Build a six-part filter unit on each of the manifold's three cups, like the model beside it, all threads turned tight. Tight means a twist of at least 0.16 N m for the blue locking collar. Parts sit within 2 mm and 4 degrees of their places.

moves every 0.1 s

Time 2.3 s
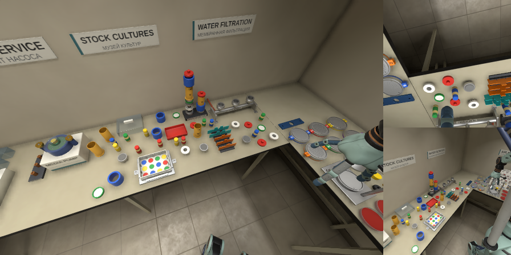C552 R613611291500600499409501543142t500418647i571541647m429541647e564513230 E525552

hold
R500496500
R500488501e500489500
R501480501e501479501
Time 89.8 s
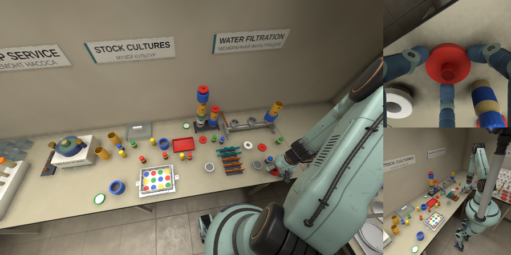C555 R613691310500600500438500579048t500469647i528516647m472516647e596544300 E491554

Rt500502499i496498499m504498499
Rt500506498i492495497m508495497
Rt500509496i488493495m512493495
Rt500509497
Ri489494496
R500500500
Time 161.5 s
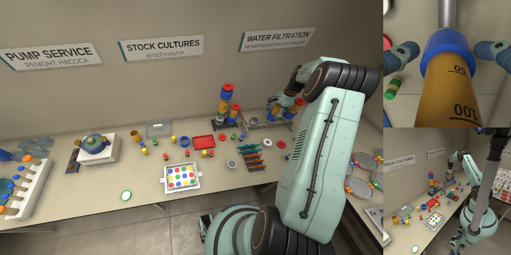C555 R624659384500600500524500597065t500459646i535520647m465520646e587557316 E491554

R500500500500441500500
R500500500500441499500
R500500500500441499500
R500500500500442500500t500504500i496497500m504498500
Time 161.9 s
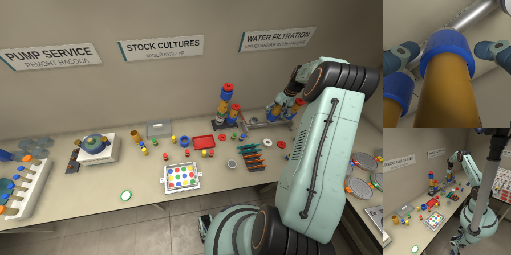C555 R624659384500600500440500580065t500459646i535520647m465520646e587558316 E491554

R500500500500449500500
R500500500500457500500t500504500i496497500
R500500500500474500500t500504500i495498500m499500500
R500500500500493500500t500504500i499500500m499501500
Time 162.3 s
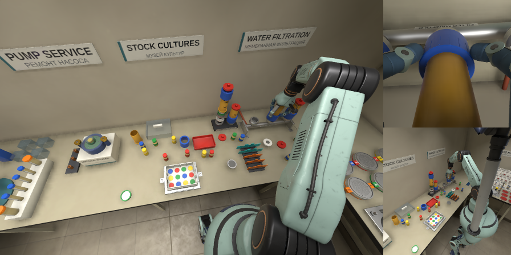C555 R624659384500600500409500541057t500464646i531518647m467518646e587558316 E491554

R500500500500516500500t500501500i497499499m503499500
R500500500500535500500t500505499i492495497m509495498
R500500500500548500500t500510497i485491495m515491496
R500500500500556500500t500512496i483490494m516491495
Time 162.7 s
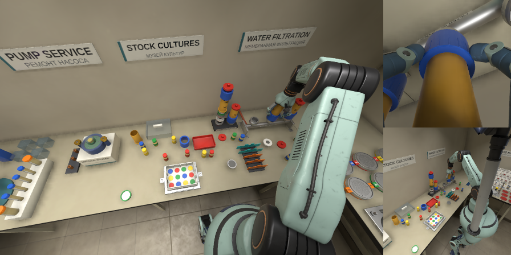C555 R624659384500600500444500583054t500465646i530517646m469518646e587558316 E491554

R500500500500559500500
R500500500500559501500
R500500500500559501500t500510497
R500500500500559501500
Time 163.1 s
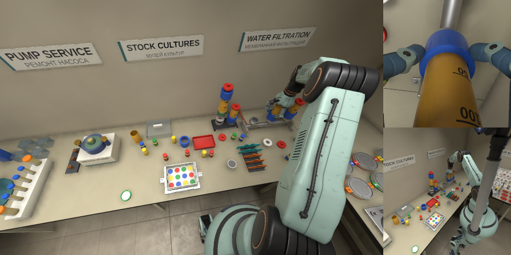C555 R624659384500600500518500598054t500466646i530517646m469518646e587558316 E491554

R500499500499558500500
R500499499499559500500
R500500499500559501500
R500500499500559501500i484492495
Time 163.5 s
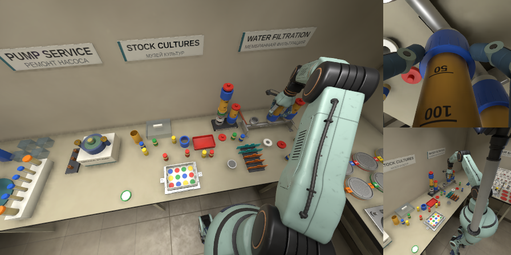C555 R624659384500600500592500540054t500466646i531517646m469518646e587558316 E491554

R500499499500559500500
R500499499500559500500
R500500499500558501500
R500500499500559501500
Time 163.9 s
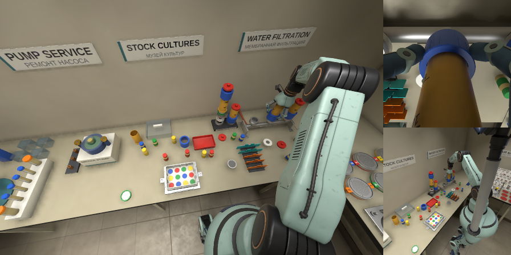C555 R624659384500600500593500464054t500465646i531516646m470518646e587558316 E491554

R500499499500559501500i482493494m513491495
R500499499500559501500
R500499499499560501500
R499499499499557500500
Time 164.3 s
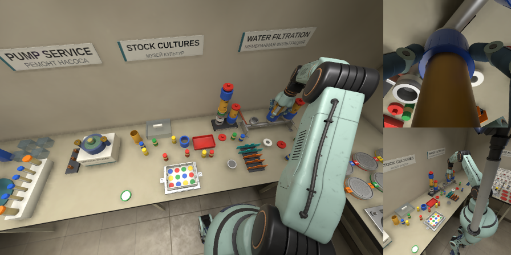C555 R624659384500600500521500402054t500465646i530516646m469517646e587558316 E491554

R499499499500552500500
R499499499500543500500t500509498i487495497m510494497
R499499499500525501500t500503499i496498499m504498499
R499499500500509500500t500499500i501501500m499501500
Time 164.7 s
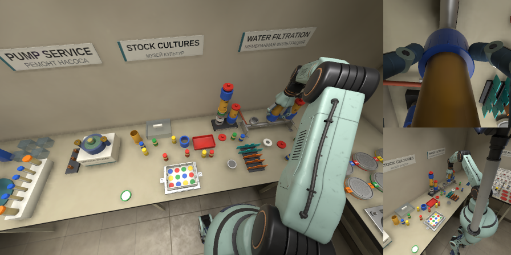C555 R624659384500600500470500404055t500464646i531516646m469517646e587558316 E491554

Rt500497500i503502500m497502500
Rt500497500i503502500m497502500
hold
Ri502502500
Rt500499500m499501500
Ri501502500
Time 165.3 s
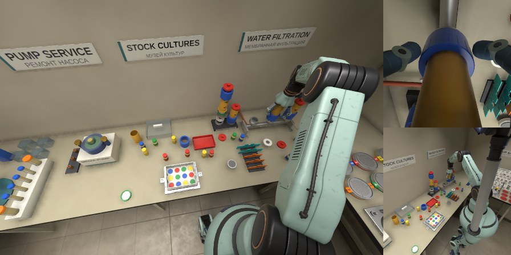C555 R624659384500600500470500405063t500461646i535518646m466519646e587558316 E491554

hold
hold
R500500500500482500500
R500500500500463500500
R500500500500451500500t500499500
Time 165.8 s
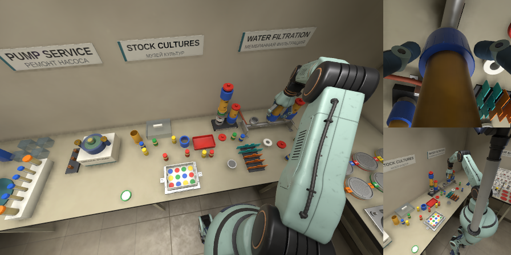C555 R624659384500600500488500401064t500460646i535520646m465520646e587558316 E491554

R500500500500445500500
R500500500500442500500
R500500500501441500500
R500500500501442500500
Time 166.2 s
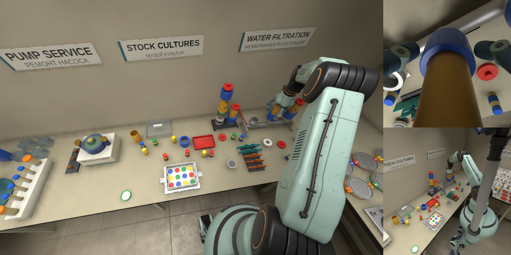C555 R624659384500600500565500424065t500459646i535520646m465520646e587558316 E491554

R501500500500442500500
R500500500500442499500
R500500500500441500500
R500500500500441500500
